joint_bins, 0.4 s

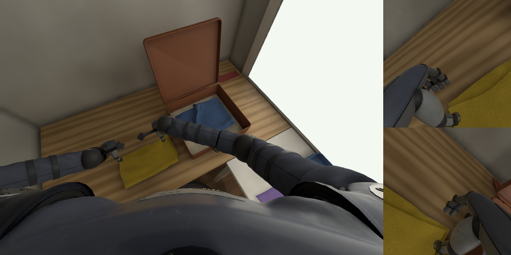R joints 36 -4 -77 71 18 -61 45, 424 168 885, -17 -1 -98, 83 53 -15, 57, tips 15 11 124, 24 82 125, 6 83 125, -10 40 66, -21 39 60. L joints 13 75 -71 115 4 -47 105, 325 360 882, -11 -13 -99, -91 -39 15, 57, tips 15 -11 124, 22 -83 125, 4 -83 125, -13 -83 122, -28 -85 110. Torso joints 897. Base. Head 0 63. Camera 113 0 1588, 45 0 -89, 0 -100 0

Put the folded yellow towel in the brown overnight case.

128 127 123 123 125 133 134 145 128 128 128 128 127 128 128 127 128 128 128 128 128 128 128 126 124 128 123 125 130 129 145 128 127 128 127 129 128 128 128 128 128 129 128 128 129 128 128 128 128 128 128 128
